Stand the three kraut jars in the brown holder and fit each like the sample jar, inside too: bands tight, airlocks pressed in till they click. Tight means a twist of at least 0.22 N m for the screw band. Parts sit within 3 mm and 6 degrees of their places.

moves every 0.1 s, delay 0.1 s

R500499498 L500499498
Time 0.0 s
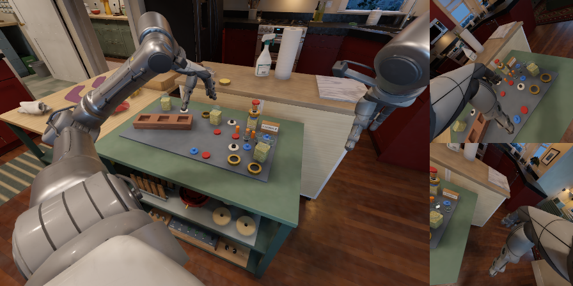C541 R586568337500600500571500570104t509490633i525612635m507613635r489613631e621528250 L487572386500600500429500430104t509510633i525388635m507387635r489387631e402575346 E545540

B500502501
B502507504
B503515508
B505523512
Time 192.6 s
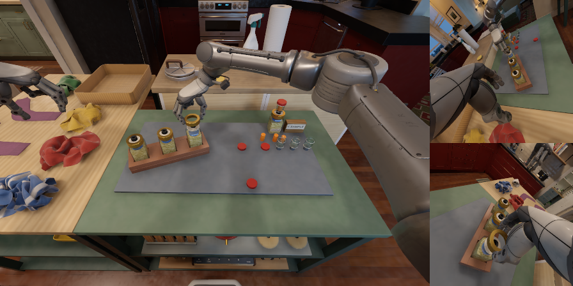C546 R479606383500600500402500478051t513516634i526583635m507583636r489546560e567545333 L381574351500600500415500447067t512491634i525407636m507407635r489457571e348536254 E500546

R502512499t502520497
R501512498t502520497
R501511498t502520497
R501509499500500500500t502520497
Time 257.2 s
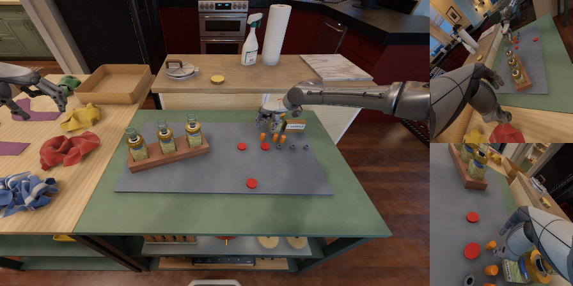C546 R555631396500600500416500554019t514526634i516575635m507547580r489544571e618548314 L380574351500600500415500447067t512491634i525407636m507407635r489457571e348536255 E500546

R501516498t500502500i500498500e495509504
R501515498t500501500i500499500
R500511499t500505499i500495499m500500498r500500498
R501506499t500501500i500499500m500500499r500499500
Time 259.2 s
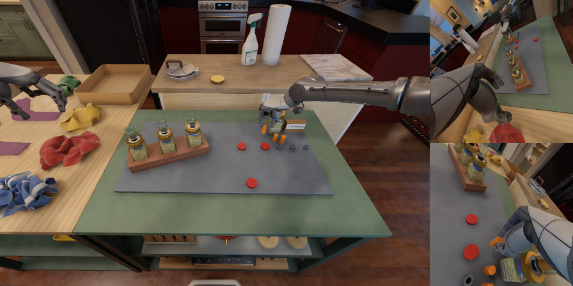C546 R555625396500600500416500554006t516534634i517565636m507547573r489544565e618544313 L380574351500600500415500447067t512491634i525407636m507407635r489457571e348536255 E500546

hold
hold
R494495497
R486490495
R474484492
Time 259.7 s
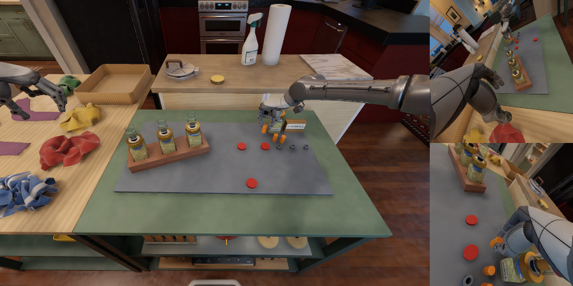C546 R553624396500600500416500554006t516534634i517565636m507547572r489544564e617542313 L380574351500600500415500447067t512491634i525407636m507407635r489457571e348536255 E500546

R465479490500501500500
R458475489e484481509
R456474488500500500500e481479510
R455473488
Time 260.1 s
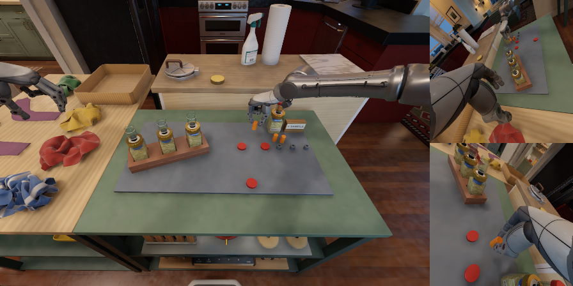C546 R538615392500600500416500555006t516534634i517565636m507547572r489544564e612534316 L380574351500600500415500447067t512491634i525407636m507407635r489457571e348536255 E500546

R455472488
R455473487
R455473487e474484511
R455473487
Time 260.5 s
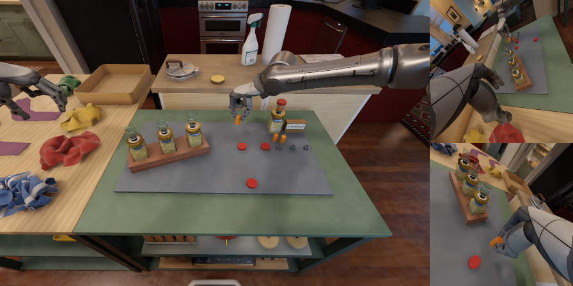C546 R518604387500600500416500555006t516534634i517565636m507547572r489544564e603527320 L380574351500600500415500447067t512491634i525407636m507407635r489457571e348536255 E500546

R455472487
R454472487499500500500
R455474488e467484509
R453475488
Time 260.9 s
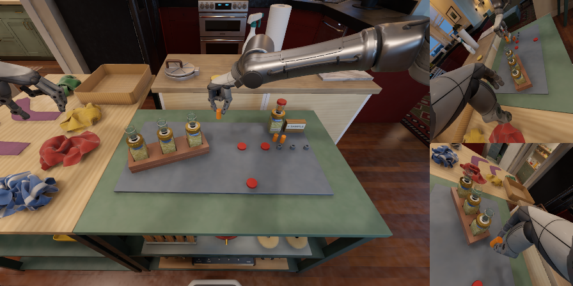C546 R502594383500600499416501555006t516534634i517565636m507547572r489544564e595522323 L381574351500600500415500447067t512491634i525407636m507407635r489457571e348536255 E500546

R452478487
R451485486
R450491486e458495508
R449495486e455497507
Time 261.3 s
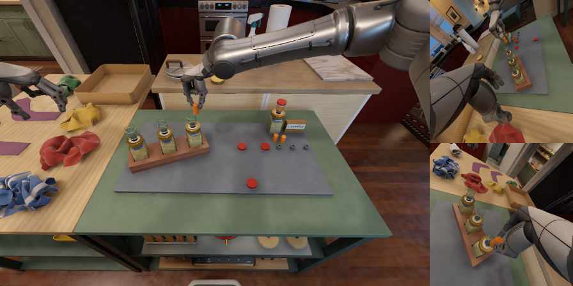C546 R479586378501600499416501555006t516534634i517565636m507547572r489544564e576516327 L381574351500600500415500447067t512491634i525407636m507407635r489457571e348536255 E500546

R448497486e454500506
R448499485e453503505
R449499485e452504503
R449500486e452505500
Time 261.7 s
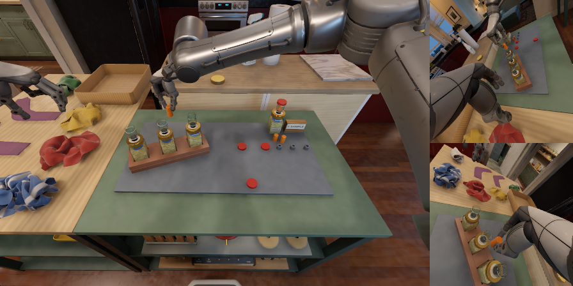C546 R459585373501600498416502555006t516534634i517565636m507547572r489544564e562516328 L381574351500600500415500447067t512491634i525407636m507407635r489457571e348536255 E500546

R450500486500500501500
R452501486
R456503488
R467504491
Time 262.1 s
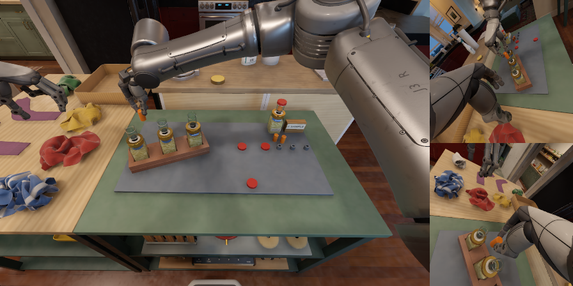C546 R438586367501600498416502555006t516534634i517565636m507547572r489544564e543518328 L381574351500600500415500447067t512491634i525407636m507407635r489457571e349536255 E500546

R479503493e473506496
R491501496
R499500498
R502499499500500500500t502506499r500501500
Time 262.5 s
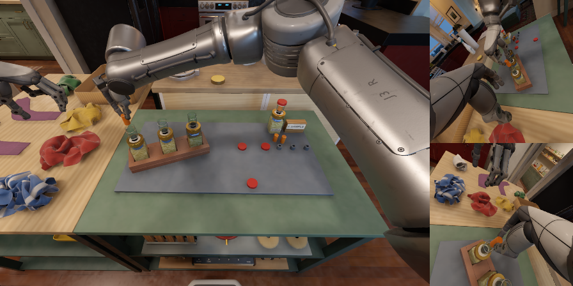C546 R427587365500600498416502555006t516534634i517565636m507547572r489544564e533520326 L381574351500600500415500447067t512491634i525407636m507407635r489457571e349536255 E500546

hold
hold
R502503499t502505499i500496499
R502508499t502504499
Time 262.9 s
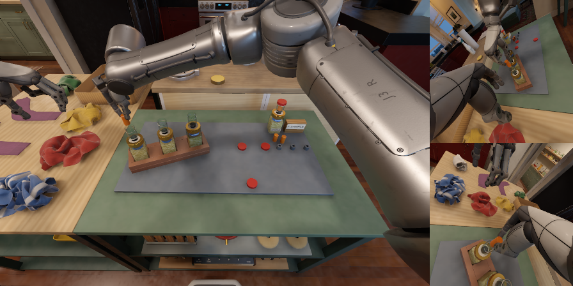C546 R427587365501600498416502555006t516535634i517565636m507547572r489545564e532520326 L381574351500600500415500447067t512491634i525407636m507407635r489457571e349536255 E500546

R503510499t502503499i500497499
R502511498t502503499m500500501r500499501
R502511498499500500500t501503499r500499502
R501511498t501503499m500500502
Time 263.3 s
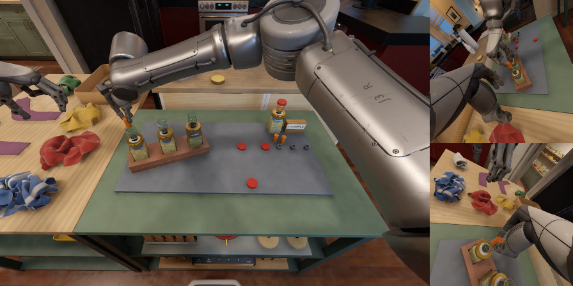C546 R427592365501600498416502555006t516534634i517566636m507547573r489545564e532523327 L381574351500600500415500447067t512491634i525407636m507407635r489457571e349536255 E500546

R501510498t501502499
R501508498t501502499r500500501
R501504498t501502499i500498499m500500501
Rt501503500
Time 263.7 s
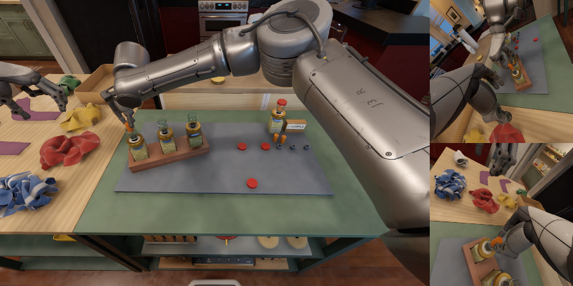C546 R427596365501600497416503555006t516534634i517566635m507547574r489544566e532525327 L381574351500600500415500447067t512491634i525407636m507407635r489457571e349536255 E500546

Rt501503500
Rt501503500m500500501
Rt501502500i500498500
R502499499t500501500i500499500
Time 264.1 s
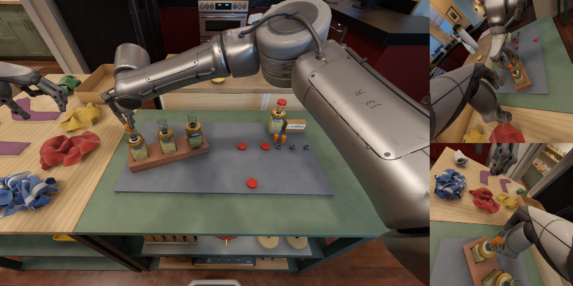C546 R427597365501600497416503555006t516534634i517566635m507547575r489544566e532525327 L381574351500600500415500447067t512491634i525407636m507407635r489457571e349536255 E500546

Rt500499500i500500499m500500499
Ri500501500
Rt500499500i500501500
Rt500499499i500502500
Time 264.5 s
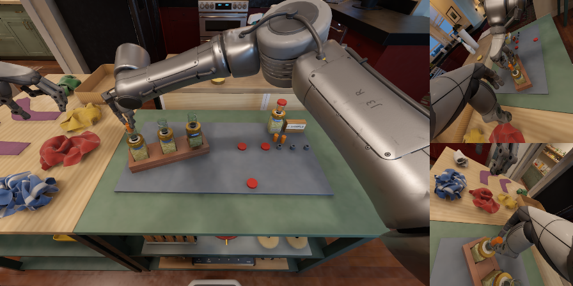C546 R427597365501600497416502555008t516533634i517567635m507547575r489544566e532525327 L381574351500600500415500447067t512491634i525407636m507407635r489457571e349536255 E500546

Rt500497500i500503500
Rt500496500i500504500m500500501r500500501
Ri499504500m500500502r500499503
Rm500499503r500499504
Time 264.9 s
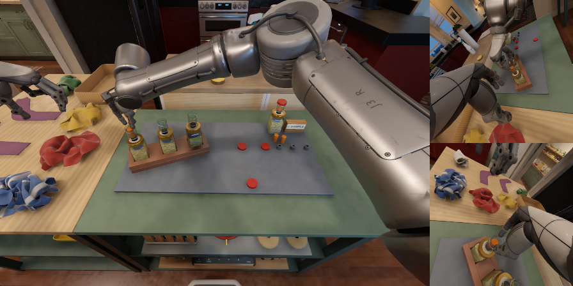C546 R427597365501600497416503555013t515530634i517570635m507547575r489544567e532525327 L381574351500600500415500447067t512491634i525407636m507407635r489457571e349536255 E500546

R501498498t500499500m500499503
R502491499t500497500i500503500m499500502r500500502
R505481499501501500500i500503500m499501502
R516472501500505500500m500501502e510479497
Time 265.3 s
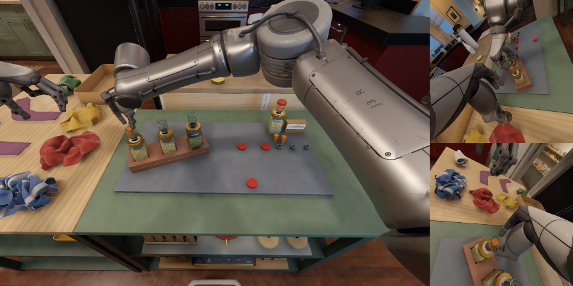C546 R428594365501600497416502555016t515528634i516573635m507546578r489543571e533523327 L381574351500600500415500447067t512491634i525407636m507407635r489457571e349536255 E500546

R529470504500510500500
R544477507500514500500m500500501
R554489508500518500500
R558497510500519500500
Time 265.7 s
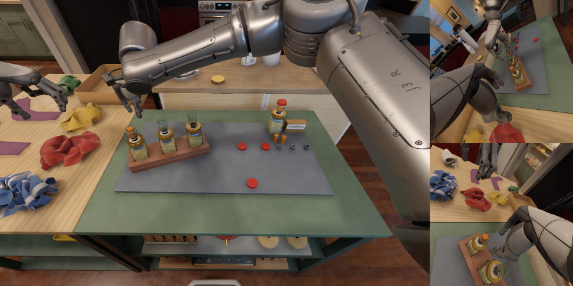C546 R441584367500600498426502567019t515526634i516575635m507547580r489543571e547513327 L381574351500600500415500447067t512491634i525407636m507407635r489457571e349536255 E500546

R558500510500520499500e538490499
R558501510500520499500e536490497
R558500509500520499500e536492496
R559500509500520499500e535494495
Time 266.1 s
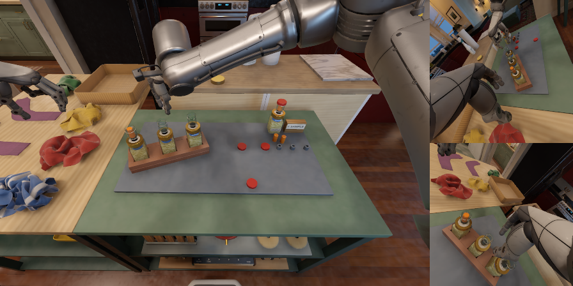C546 R462584371499600498445501584019t515526634i516575635m507547580r489543571e560510326 L381574351500600500415500447067t512491634i525407636m507407635r489457571e348536255 E500546

R559501510500520499500e534496494
R559502510500519499500e532498494
R558505510500519499500e531500494
R557510509500519499500e528504495
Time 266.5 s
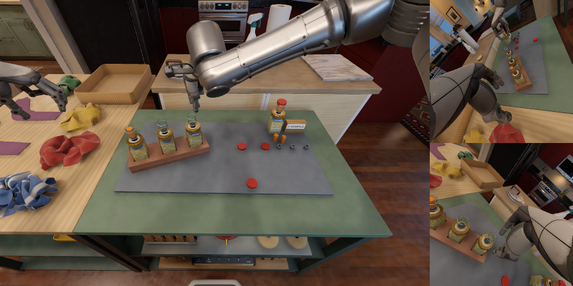C546 R489585376499600499474501597019t515526634i516575635m507547580r489543571e579507323 L381574351500600500415500447067t512491634i525407636m507407635r489457571e348536255 E500546

R556515509500519499500e526506495
R556517510500519499500e525509496
R556519510500519499500e523510496
R555519509500519499500e522511496
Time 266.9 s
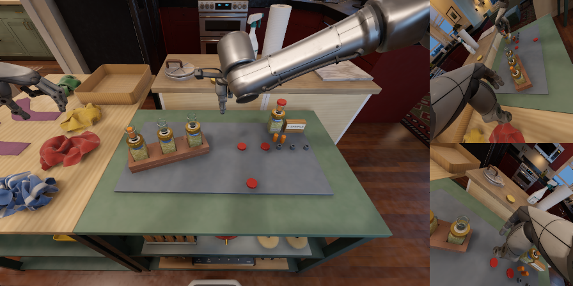C546 R512591381499600499502501600019t515526634i516575635m507547580r489543571e591510320 L381574351500600500415500447067t512491634i525407636m507407635r489457571e348536255 E500546

R555519509500519499500e521512496
R555519509500519499500e520512496
R554519509500518499500e520512495
R554519509500518499500e519513495
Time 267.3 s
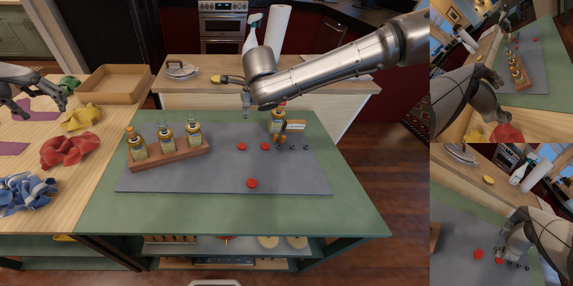C546 R531598384499600499525501597019t515526634i516575635m507547580r489543571e599514318 L381574351500600500415500447067t512491634i525407636m507407635r489457571e348536255 E500546

R554519509500519499500e516513496
R554518509501519499500e514512496
R555519509501518499500e514513496
R553520509500518500500e512515498
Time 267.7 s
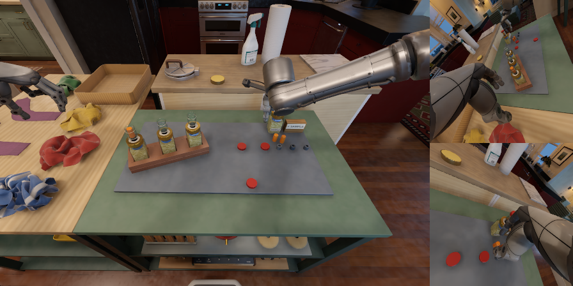C546 R557607389500600500553500585019t515526634i516575635m507547580r489543571e608520315 L380574351500600500415500447067t512491634i525407636m507407635r489457571e348536255 E500546

R551524508500517500500e509517500
R539532506500513499500e504522504
R526539503501509499500e499526508
R513535501501505499500
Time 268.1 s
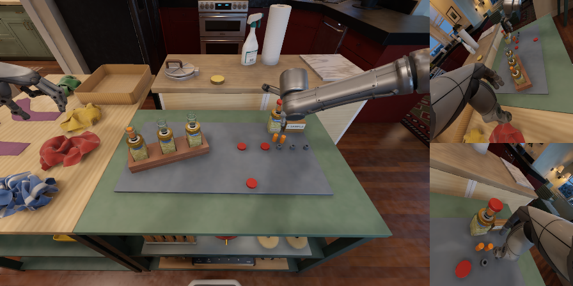C546 R575619392500600499570501571019t515526634i516575635m507547580r489543571e611528316 L380574351500600500415500447067t512491634i525407636m507407635r489457571e348536255 E500546

R505525500
R502512499
hold
hold
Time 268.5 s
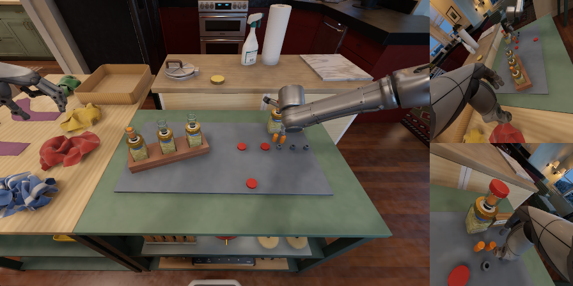C546 R577629393501600500572500569019t515526634i516575635m507547580r489543571e611533317 L380574351500600500415500447067t512491634i525407636m507407635r489457571e348536255 E500546

hold
R500504499
R500509498500500501500
R500514498
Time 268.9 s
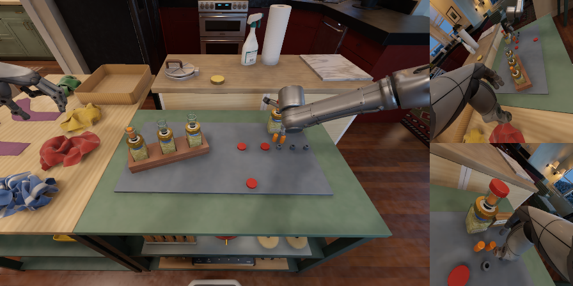C546 R577630393501600500572500569019t515526634i516575635m507547580r489543571e611534317 L380574351500600500415500447067t512491634i525407636m507407635r489457571e348536255 E500546

R501515498t500502500
R501514499t501503500i500496500
R501511499t500504499i500497499m500500499r500500499
R501506499t500501500i499500500m499500500r500500501
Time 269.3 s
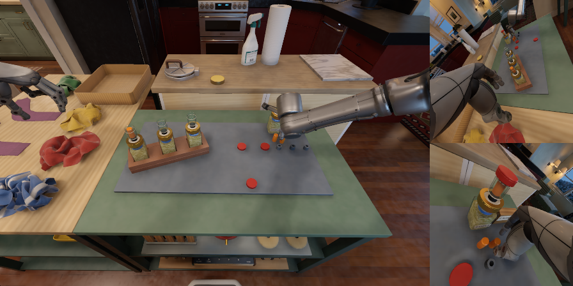C546 R577636392500600500572500569017t515528634i516575635m507547580r489543571e610537318 L380574351500600500415500447067t512491634i525407636m507407635r489457571e348536255 E500546

R501503499t501503500i500498500m500500501r500500501
Ri500495501m500500501
Rt500503500
Rt500503500i500496500
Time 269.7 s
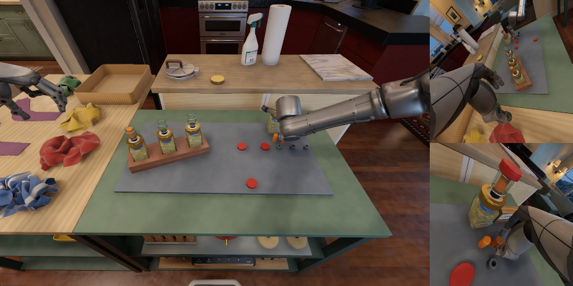C546 R577638392500600500572500569011t515532634i517570636m507547581r489543572e610539318 L380574351500600500415500447067t512491634i525407636m507407635r489457571e348536255 E500546

Rt500503501i500496500
Rt500503501
Rt500501499i500497499r500500499
Rt500505498i501494498m500500497r500500497
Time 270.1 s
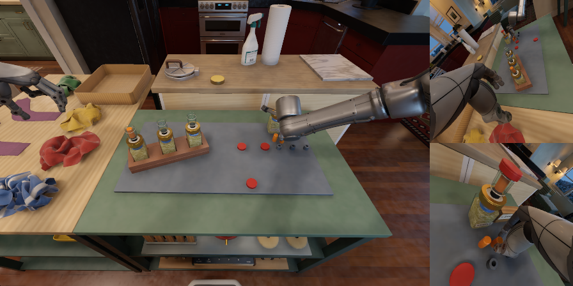C546 R577638392500600500572500569007t516534635i517567636m507547581r489543572e610539318 L380574351500600500415500447067t512491634i525407636m507407635r489457571e348536255 E500546

R501494499t500504498i501495498e497495501
R501487499t500505499m500500496r500500497
R500478499t500505499m500500497r500500497
R501473498t500505499m500500497r500500497
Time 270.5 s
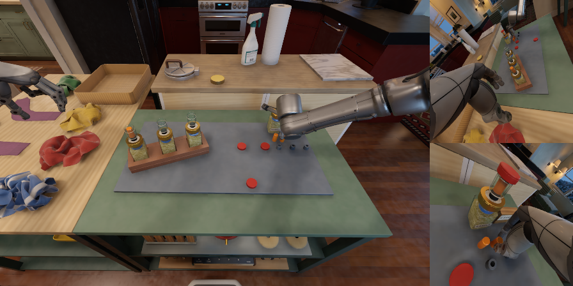C546 R577634392500600500572500569006t516534634i517565635m507547577r489544568e610535317 L380574351500600500415500447067t512491634i525407636m507407635r489457571e348536255 E500546

R501475498t500505499m500500497r500500497
R501482499
R501491500t500505499m500500497r500501498
R501496500
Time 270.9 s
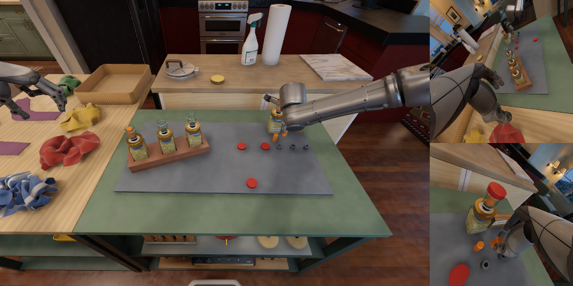C546 R577625392500600500572500569006t516534634i517565635m507547574r489544565e612531316 L380574351500600500415500447067t512491634i525407636m507407635r489457571e348536255 E500546

hold
hold
R495495498e493496504
R487490497
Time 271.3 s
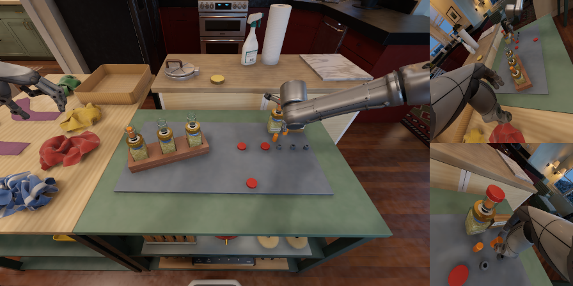C546 R577625392500600500572500569006t516534634i517566635m507547572r489545564e611530316 L380574351500600500415500447067t512491634i525407636m507407635r489457571e348536255 E500546

R474484496
R464480496499500500500
R456478496e473489513
R452478495e470488513
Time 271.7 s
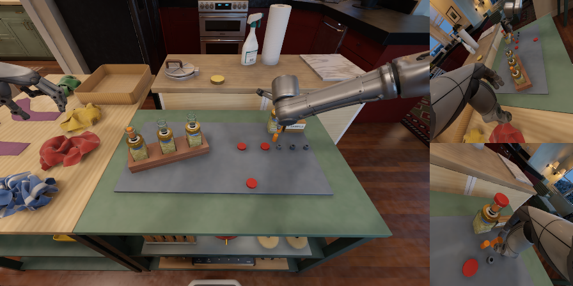C546 R567619391500600500572500569006t516535634i517566635m507547572r489545564e607527318 L380574351500600500415500447067t512491634i525407636m507407635r489457571e348536255 E500546

R451479494e467489513
R451479494e466490512
R452478494499500501500e465489511
R451478494
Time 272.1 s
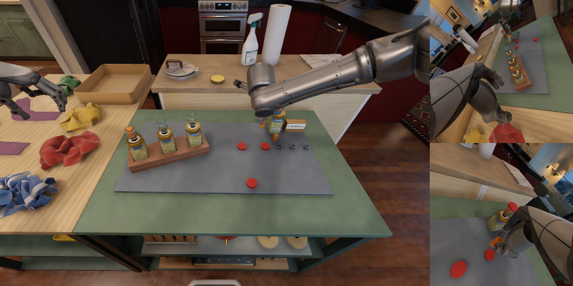C546 R544609389500600500572500569006t516535634i517566635m507547572r489545564e591520324 L380574351500600500415500447067t512491634i525407636m507407635r489457571e348536255 E500546

R451478494
R451479495
R451478495e459491506
R451479494
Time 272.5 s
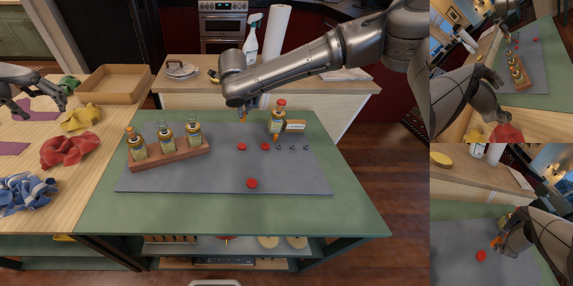C546 R523601387499600499572502569006t516535634i517566635m507547572r489545564e575517327 L381574351500600500415500447067t512491634i525407636m507407635r489457571e348536255 E500546

R451478494
R452478494
R452479494e456496500
R451481494e454497498
